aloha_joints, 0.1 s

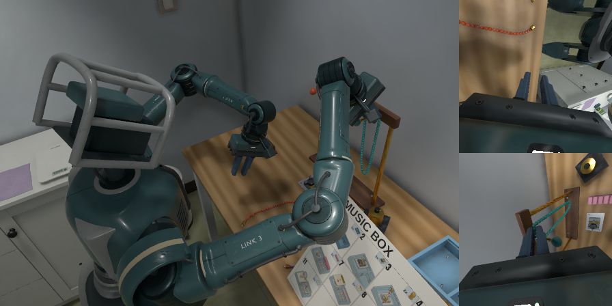R joints 111 20 -79 68 -108 87 -44, 644 -112 1150, 64 0 -77, -77 -1 -64, 6. L joints 104 29 -98 101 -57 98 -27, 355 95 941, -39 6 -92, -91 15 40, 21. Torso joints 303. Base. Camera 60 -622 1690, 27 71 -65, 89 -44 -11
[1.819, 0.500, -1.703, 1.770, -0.996, 1.706, -0.468, 0.19, 1.931, 0.350, -1.380, 1.187, -1.890, 1.513, -0.768, 0.06, 0.303, 0.000, 0.000, 0.000]

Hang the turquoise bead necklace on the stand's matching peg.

[1.811, 0.442, -1.707, 1.869, -1.154, 1.631, -0.613, 0.19, 1.928, 0.352, -1.382, 1.191, -1.892, 1.511, -0.765, 0.00, 0.304, 0.000, 0.000, 0.000]
